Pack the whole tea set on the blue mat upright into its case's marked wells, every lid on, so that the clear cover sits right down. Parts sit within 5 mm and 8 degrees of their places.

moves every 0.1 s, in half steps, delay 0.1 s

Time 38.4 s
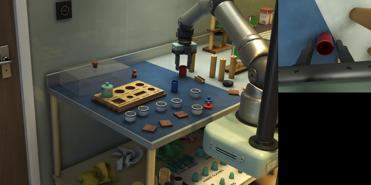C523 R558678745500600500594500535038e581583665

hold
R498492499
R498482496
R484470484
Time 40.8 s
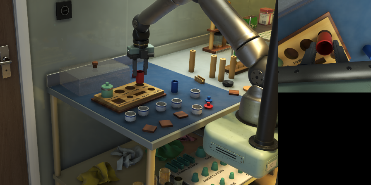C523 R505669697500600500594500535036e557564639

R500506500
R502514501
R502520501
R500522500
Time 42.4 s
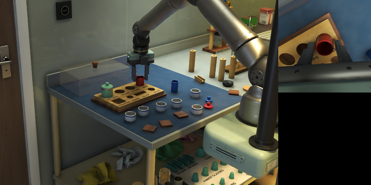C523 R506675697500600500594500535046e556567641

R500472500
R501460498
R507456495
R527466486
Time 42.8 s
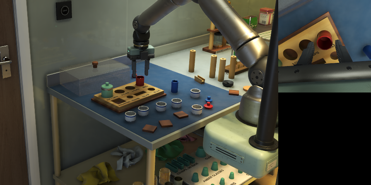C523 R506669697500600500594500535046e557565639

R549478471
R569486457
R580494450500500500482
R586498448
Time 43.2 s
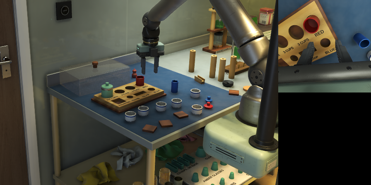C523 R518664690500600500594500535045e564555634

R589500448
R589504448
R586506448
R586508448
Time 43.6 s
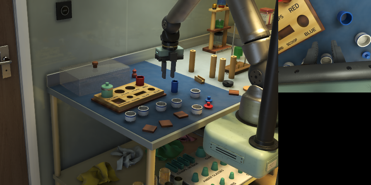C523 R537665678500600500594500535028e575544626

R587510447
R586512448
R585516450
R585520450
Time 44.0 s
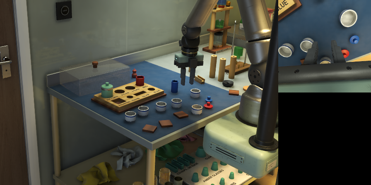C523 R557667666500600500594500535028e584537619

R582524451
R572528456
R556532468
R532530481
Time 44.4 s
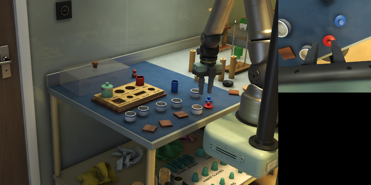C523 R573673655500600500594500535028e591534616

R512524491
R504512498
R500504500
hold
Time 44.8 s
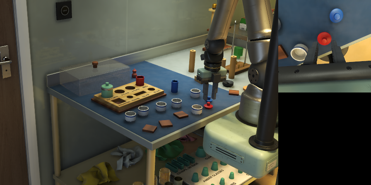C523 R576677653500600500594500535028e591536619

hold
R500514500
R500530500
R499532502
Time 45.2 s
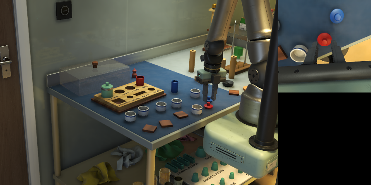C523 R576679653500600500594500535028e590537620

R500522500
R500512500
R500506500
hold
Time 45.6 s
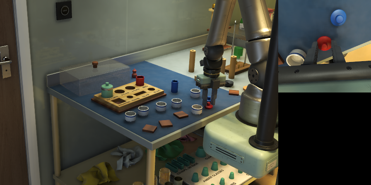C523 R576684653500600500594500535028e588540626

hold
R500500500500500500472
hold
hold
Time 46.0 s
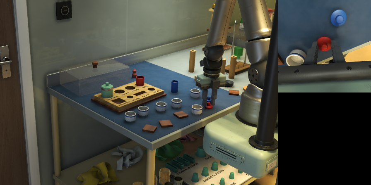C523 R576684653500600500594500535015e588540626

hold
R500498500
R497486501
R491472504
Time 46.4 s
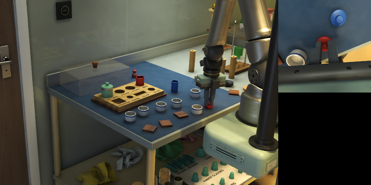C523 R576684653500600500594500535013e588540626

R471460518
R448452534
R429454542
R422462547
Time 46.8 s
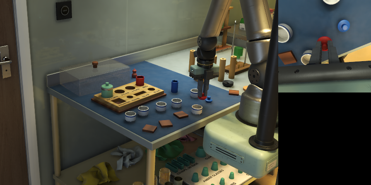C523 R568674659500600500594500535013e588537619

R418470549
R415474550
R414478552
R414482552
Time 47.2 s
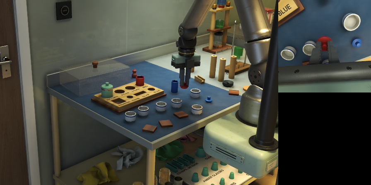C523 R549667670500600500594500535013e581539621

R415484550
R415486550
R414488552
R413490553
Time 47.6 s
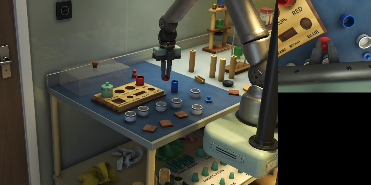C523 R530664682500600500594500535013e572545626

R414494552
R418498549
R429504542
R445510535
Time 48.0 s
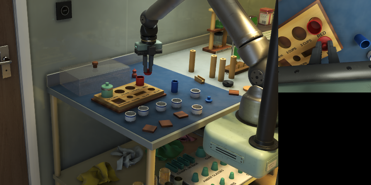C523 R512663693500600500594500535013e562556634

R467514520
R486516508
R496508502
hold
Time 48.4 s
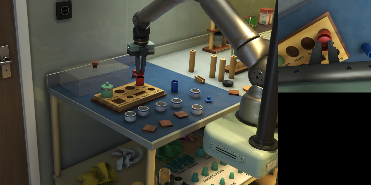C523 R506666697500600500594500535013e557563638

hold
R500506500
R500510500
R500510500
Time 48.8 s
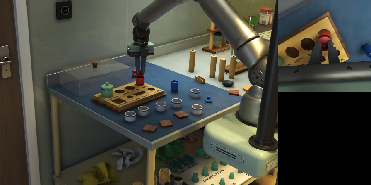C523 R505667698500600500594500535013e557563638

R502510501
R502512501
R501512498
R501516498
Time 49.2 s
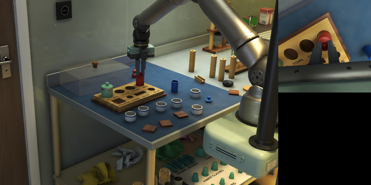C523 R506669698500600500594500535013e556564638

R500520500
R500522500
R500528500
hold
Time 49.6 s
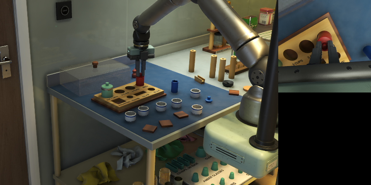C523 R506670698500600500594500535013e556565639

hold
R501518498
R501504498
R501492498
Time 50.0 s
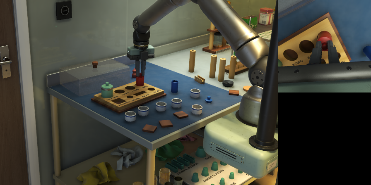C523 R505670698500600501594500535013e556565639

R501484498
R500484500
hold
R500498500
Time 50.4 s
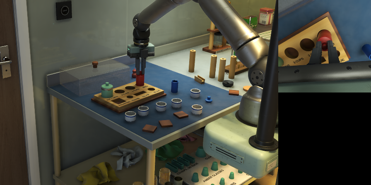C523 R506667697500600500594500535013e557564638

hold
R500500500
R500510500
R500518500
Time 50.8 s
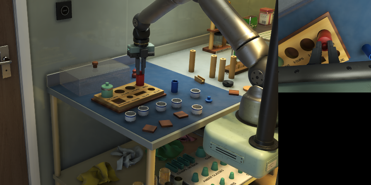C523 R506668697500600500594500535013e557564638

R500514500
R500506500500500500510
hold
hold
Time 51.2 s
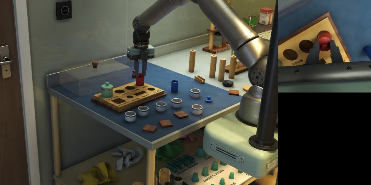C523 R506670697500600500594500535023e556565639

hold
R500500500
R500488500
R500472500
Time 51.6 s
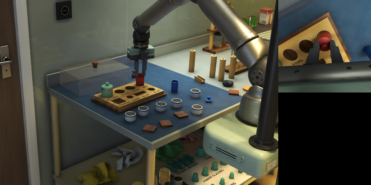C523 R506670697500600500594500535023e556565639

R503462499
R509462501
R533472499
R560484496500500500522
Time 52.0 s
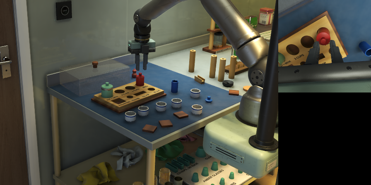C523 R507662697500600500594500535023e558561637

R584496496
R598504495
R601512494
R596520494
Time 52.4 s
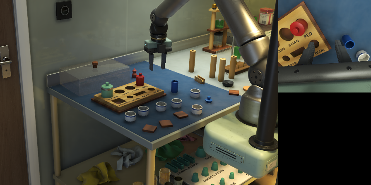C523 R527662696500600500594500535045e568553634

R584528496
R565532496
R537530496
R514524499
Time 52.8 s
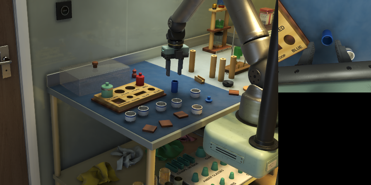C523 R542667695500600500594500535045e575549635

R504514500
hold
R500500500
hold
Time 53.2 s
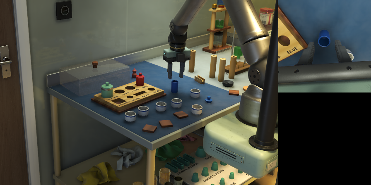C523 R545670694500600500594500535045e576550636

R500502500
R498518499
R497534501
R497534501
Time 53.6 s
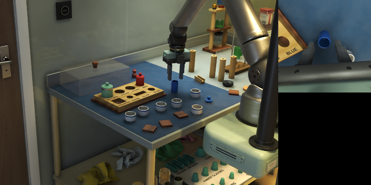C523 R544673694500600500594500535045e575551637

R500526500
R500516500
R500506500
R500502500
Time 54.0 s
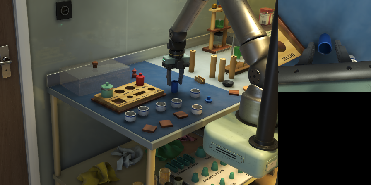C523 R544678695500600500594500535045e573554639

R500500500500500500481
hold
hold
hold
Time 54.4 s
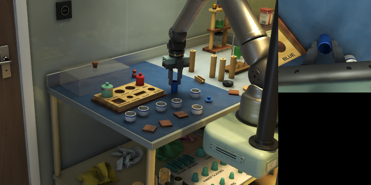C523 R544678694500600500594500535030e573554639

R500498500
R498486499
R490472497
R466460487
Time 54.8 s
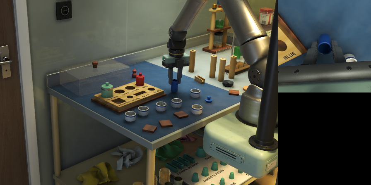C523 R544676694500600500594500535030e574553639

R440454476
R421460468
R415472467
R423488469
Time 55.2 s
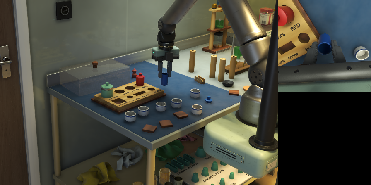C523 R529667689500600500594500535030e570550633

R440500476
R464510486
R485514494
R497510498
